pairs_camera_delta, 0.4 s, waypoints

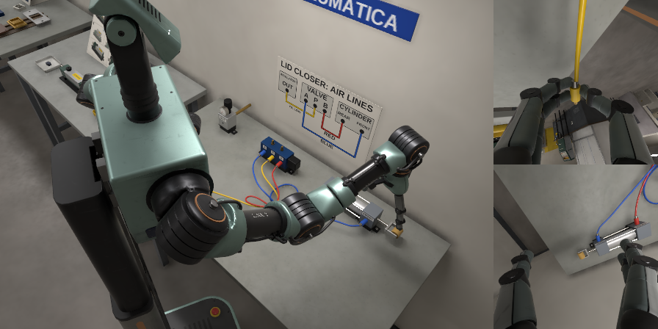R 385 113 1086, 1 69 73, -37 -67 64, 126, tips 0 -75 146, 12 74 147, -12 74 147. L -317 27 1437, -54 68 50, -21 47 -86, 8, tips 0 13 144, 12 -11 146, -12 -13 146. Base. Camera 1173, -1 -68 -73

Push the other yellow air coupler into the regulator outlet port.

R: position x=-1 y=+0 z=-1 rotation rx=+0.1 ry=+0.0 rz=-0.1 thumb thumb_x=+0 thumb_y=+0 thumb_z=+0 index index_x=+0 index_y=+0 index_z=+0 middle middle_x=+0 middle_y=+0 middle_z=+0 | L: position x=-24 y=-72 z=+62 rotation rx=+3.6 ry=+7.4 rz=+14.4 grip=-8 thumb thumb_x=+0 thumb_y=-26 thumb_z=-14 index index_x=+0 index_y=+20 index_z=-9 middle middle_x=+0 middle_y=+20 middle_z=-9 | base forward=+0 left=+0 turn_left=+0.0
